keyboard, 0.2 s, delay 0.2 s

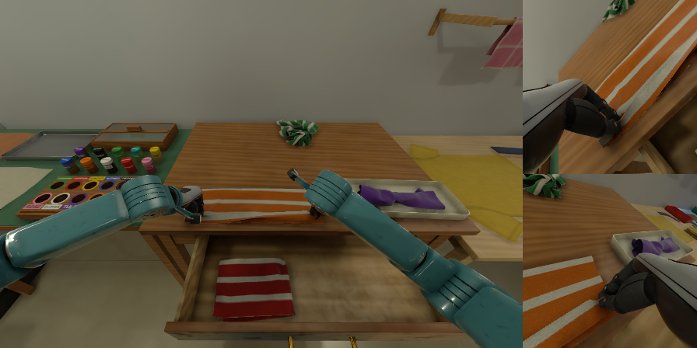R 160 465 353, -24 95 19, 85 11 52, 0, tips 13 40 125, 21 47 125, 4 49 126. L -186 469 338, 1 100 0, -11 0 -99, 0, tips 15 -41 125, 22 -51 126, 3 -46 123. Base. Head 0 42. Camera 1308, 0 67 74, 100 0 0

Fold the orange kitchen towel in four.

R> a1
